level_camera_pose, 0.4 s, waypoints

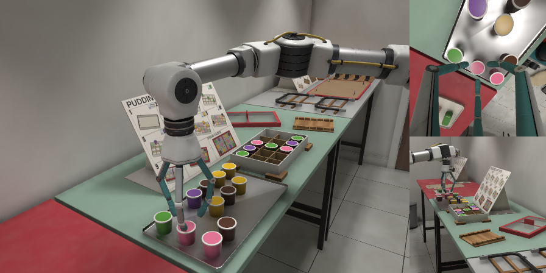R -58 412 564, 0 100 0, 82 0 -57, 52, tips 0 -32 200, 28 16 200, -28 16 199. Base. Camera 482, -1 37 93, 100 4 0
R486603391500600500582500443052t500500500i500500500m500500500 B500500500

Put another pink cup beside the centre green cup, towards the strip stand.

R485609391500600500582500443052
